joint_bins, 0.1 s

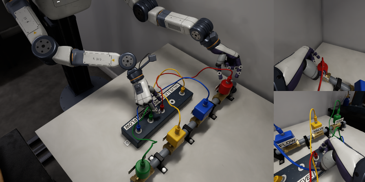R joints 65 4 -74 56 19 -59 119, 765 39 93, 39 49 -78, 74 -67 -5, 32, tips 15 15 124, 15 79 125, 6 43 74, -10 40 66, -21 39 60. L joints 64 8 -3 37 -10 -49 64, 868 324 174, 50 -26 -82, -59 -80 -11, 32, tips 15 -15 124, 15 -80 125, 6 -44 71, -10 -41 63, -22 -39 57. Torso joints 723. Base. Camera 1125 -356 807, -51 39 -76, 61 79 0

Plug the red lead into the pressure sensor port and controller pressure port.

131 134 131 140 131 119 126 90 128 128 128 128 128 128 128 128 128 128 128 128 128 128 128 124 129 129 141 130 120 125 89 128 128 128 128 128 128 128 128 128 128 128 129 128 128 128 128 128 128 128
